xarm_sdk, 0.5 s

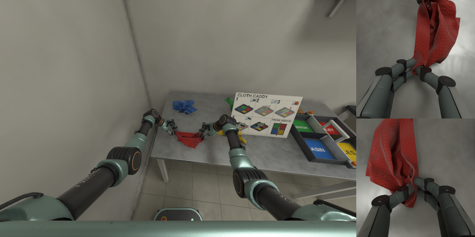R 609 -165 840, 22 47 -85, 97 -15 17, 0, tips 0 -9 145, 12 6 147, -12 5 146. L 630 22 844, 10 -59 -80, -98 6 -17, 0, tips 0 6 146, 12 -7 147, -12 -7 148. Base. Head 0 49. Camera 133 0 1552, 66 0 -75, 0 -100 0
right.set_servo_cartesian([609.1, -165.1, 840.1, 168.6, -29.6, 86.8])
right.set_gripper_position(0)
right.move_thumb(0.0, -9.0, 144.5)
right.move_index(11.5, 5.7, 146.7)
right.move_middle(-11.5, 5.4, 146.4)
left.set_servo_cartesian([630.4, 22.5, 844.4, -168.4, -34.8, -100.3])
left.set_gripper_position(0)
left.move_thumb(0.0, 5.6, 146.0)
left.move_index(11.5, -6.6, 146.8)
left.move_middle(-11.5, -7.2, 147.5)
base.move(0.0, 0.0, 0.0)
head.move(0.0, 48.6)

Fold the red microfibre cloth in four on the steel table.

right.set_servo_cartesian([610.8, -163.8, 833.1, 168.8, -29.7, 86.2])
right.move_thumb(0.0, 9.9, 134.3)
right.move_index(11.5, -9.9, 138.8)
right.move_middle(-11.5, -9.6, 138.8)
left.set_servo_cartesian([632.2, 21.1, 840.8, -168.1, -34.4, -100.5])
left.move_thumb(0.0, -16.7, 133.1)
left.move_index(11.5, 10.5, 138.4)
left.move_middle(-11.5, 11.2, 138.2)
